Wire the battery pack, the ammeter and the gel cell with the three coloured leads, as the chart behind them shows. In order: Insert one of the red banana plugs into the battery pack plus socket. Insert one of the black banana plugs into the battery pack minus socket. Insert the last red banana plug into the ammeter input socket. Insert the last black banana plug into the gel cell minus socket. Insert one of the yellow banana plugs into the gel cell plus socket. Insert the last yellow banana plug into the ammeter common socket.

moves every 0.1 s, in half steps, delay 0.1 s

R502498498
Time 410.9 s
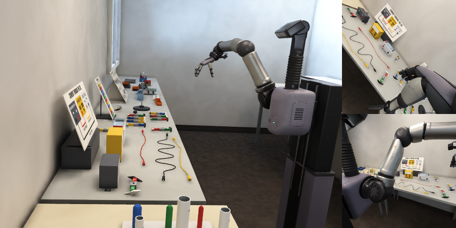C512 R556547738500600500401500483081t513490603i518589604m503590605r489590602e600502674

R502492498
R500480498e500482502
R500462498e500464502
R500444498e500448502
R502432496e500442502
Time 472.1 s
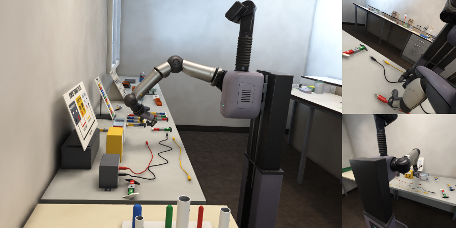C512 R477613667495591542599500513012t514522590i514557591m505537562r492534555e509527662

R501572491500492500500
R500584489500490500500
R500580489500490500500
R501568491500492500500
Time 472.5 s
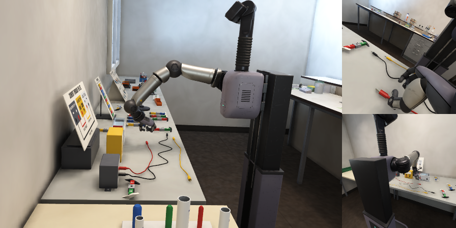C512 R476622666493591542599500516012t514522590i514557591m505537562r492534555e507534660

R502546493
hold
hold
hold
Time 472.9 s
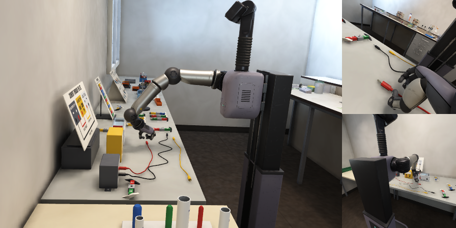C512 R476631665492591541598499519012t514522590i514557591m505537562r492534555e507542658

hold
R502498499
R501500502
R503510514
R504522526501502502500
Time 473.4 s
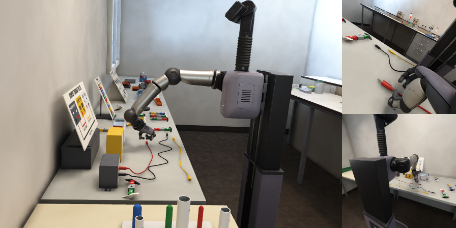C512 R476631665492591541598500520012t514522590i514557591m505537562r492534555e507542658

R505534530
R506540526
R504538516500502500500
R503530507
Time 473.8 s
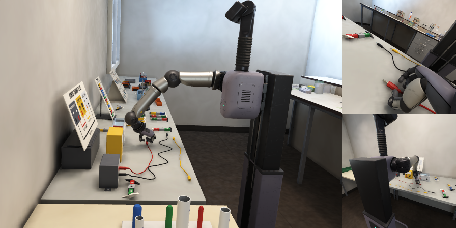C512 R477637669492591542598500519012t514522590i514557591m505537562r492534555e507545660

R503520501
hold
hold
hold
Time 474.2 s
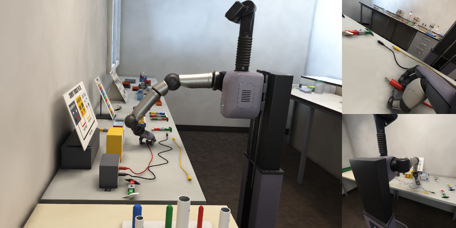C512 R477640670492591542598500518012t514522590i514557591m505537562r492534555e507550660

hold
Rt500505500i500495500
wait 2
Ri501495500
Ri501495500
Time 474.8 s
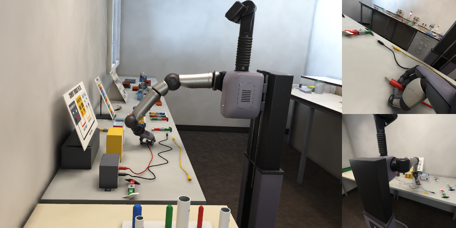C512 R477640670492591542598500518006t515526590i515552591m505537562r492534555e507550660

Rt500498500
Rt500500499i500498499
Rt500507496i501493495m500500498r500500498
R500498500t501514493i502488492m500500497
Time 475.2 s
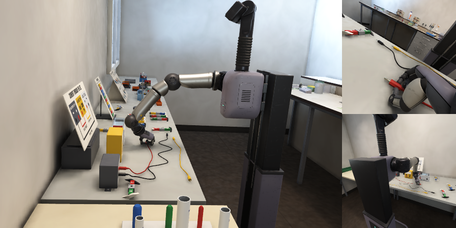C512 R477640670492591542598500518004t515526590i516549592m505537562r492534555e507550660

Rt501511495i502490494r500500497
Rt501507498i501494498m500500497
Rt501506498r500500498
Rm500500497r500500498
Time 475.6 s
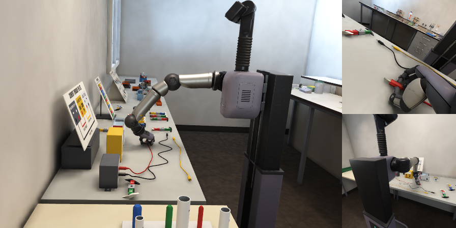C512 R477640670492591542598500518002t515528589i517547590m505537559r492534552e507550660

Rr500500498
hold
Rm500500498r500500498
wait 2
Rm500500498r500501498
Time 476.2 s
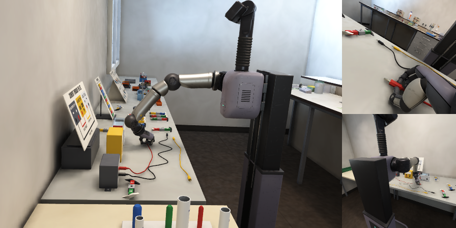C512 R477640670492591542598500518002t515528589i516548591m505537555r492534549e507550660

hold
hold
hold
Rm500501499r500501499
hold
R503498497
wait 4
Rr500498504
hold
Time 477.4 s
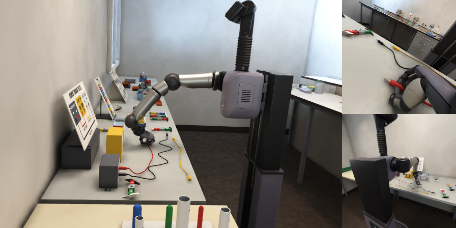C512 R477640670492591542598500518002t515528589i516548591m505538552r492536546e507550660

hold
Rr500498503
Rr500497502
Rr500497502
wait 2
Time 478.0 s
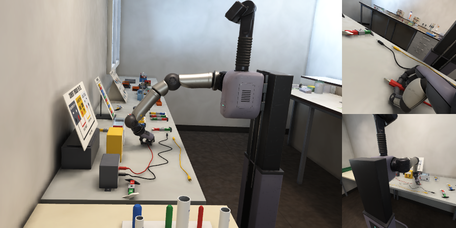C512 R477640670492591542598500518002t515528589i516548591m505538552r492531553e507550660

hold
R502476495500496500500
R500450489499492503500
R498416479497484503500e503408497
R499396464493474505500e509386490
R499404436491458505500
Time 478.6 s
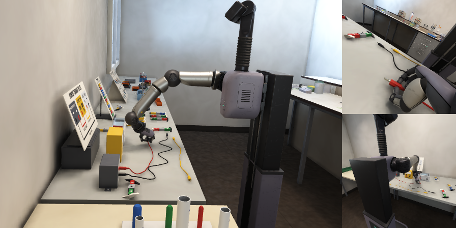C512 R477634668490591541598501522002t515528589i516548591m505538552r492531553e507543660

R497428409488446509500
R494458386487436510500
R493478376485430510500
R492490370485428510500
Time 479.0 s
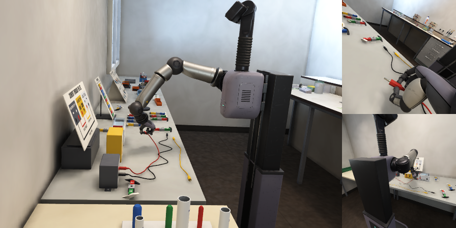C512 R475622656477592531589507546002t515528589i516548591m505538552r492531553e509528654

R494496369485428510500
R494498369483428511500
R492498370484428513500e522482440
R490498369484426513500e522484442
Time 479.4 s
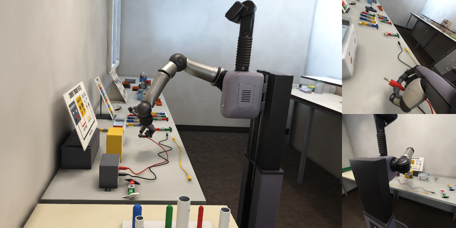C512 R473621635463592511564516576002t515528589i516548591m505538552r492531553e512523645

R489502373483426511500e515496456
R482516387483428511500e503514475
R473534409485432510500
R468550440487442510500
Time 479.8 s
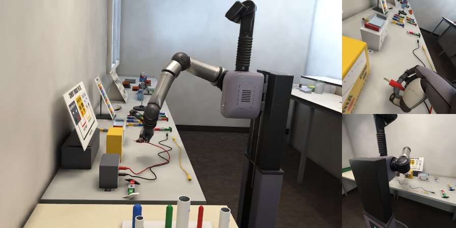C512 R471622615458590487528527592002t515528589i516548591m505538552r492531553e514522638

R466556468490454508500
R476542488493470505500
R487524494
hold
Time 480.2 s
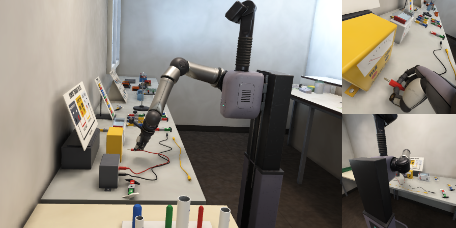C512 R466629607460587470501533594002t515528589i516548591m505538552r492531553e513529636

hold
hold
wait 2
R492498501
R479498502
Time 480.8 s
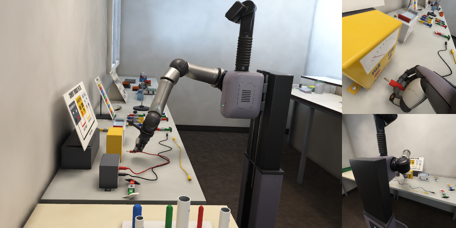C512 R465631606461586468498534594002t515528589i516548591m505538552r492531553e512529636

R475498501
R475498501
R478498500
R482498498
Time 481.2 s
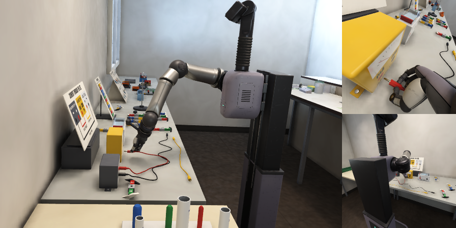C512 R462631606461586468498534594002t515528589i516548591m505538552r492531553e512531637

R489498498
hold
hold
hold
